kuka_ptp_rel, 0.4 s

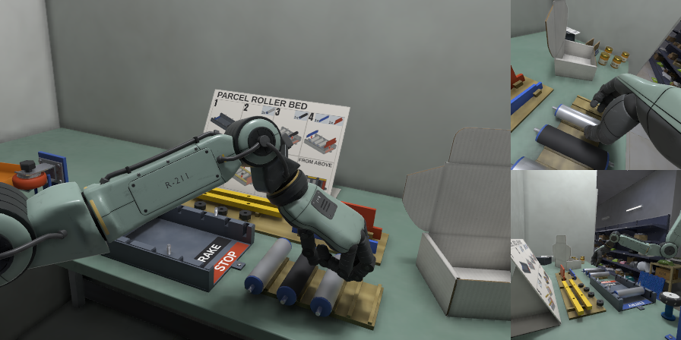R joints 30 17 92 -20 -74 59, 602 -358 899, 30 4 -95, 11 -99 -1, 42, tips 20 26 149, 31 87 150, 8 87 150, -13 48 80. Torso joints 703. Camera 15 -529 1283, 81 46 -35, 51 -86 6

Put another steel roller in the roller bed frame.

PTP_REL {A1 0.26, A2 0.25, A3 -1.23, A4 0.17, A5 1.07, A6 0.06}
GRIP(42.3)
